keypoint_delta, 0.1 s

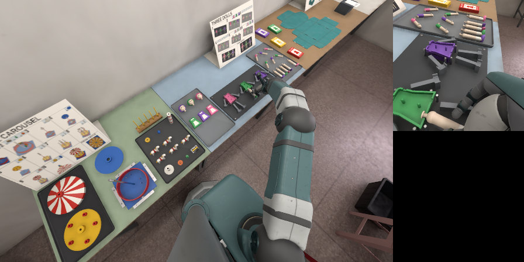R 383 752 618, -44 86 27, 83 27 48, 10, tips 15 29 124, 15 64 125, 6 43 71. Base. Head 53 66. Camera 1601, 0 91 41, 100 0 0

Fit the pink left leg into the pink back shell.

R499476500496499499504501504t500501500i499500499m500501502 B500500500 E500500
